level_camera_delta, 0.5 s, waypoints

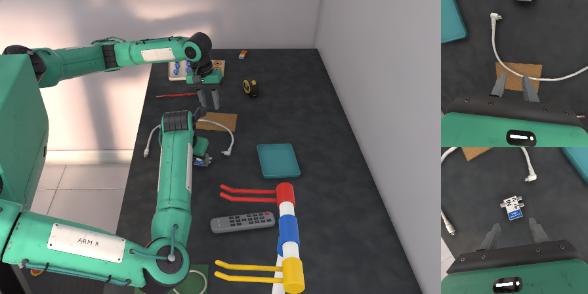R -71 836 944, 16 91 39, 93 0 -37, 62. L -29 789 1162, 19 98 -6, -94 19 28, 34. Camera 1651, 0 64 77, 100 -1 0

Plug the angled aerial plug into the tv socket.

R511541519500482500494 L500500500
